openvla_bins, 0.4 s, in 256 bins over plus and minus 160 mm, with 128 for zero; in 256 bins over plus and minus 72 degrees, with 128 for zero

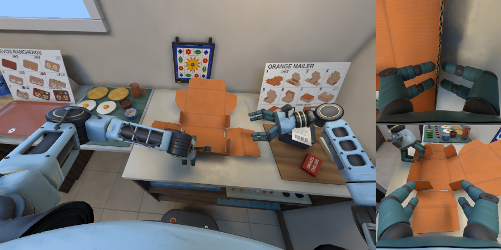R 278 6 547, -85 17 50, 16 -82 55, 83, tips 19 -50 131, 19 50 131, -19 50 131, -19 -50 131. L 15 119 599, 18 27 94, -6 96 -27, 9, tips 19 13 107, 19 -12 108, -19 -15 110, -19 12 109. Base. Head 8 52. Camera 578, 0 -61 -79

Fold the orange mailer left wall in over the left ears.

128 128 128 128 128 128 191 128 128 128 128 128 128 128 128 128 128 128 128 128 128 128 128 128 128 93 128 132 131 128 126 131 128 126 131 128 130 130 128 128 128 128 128
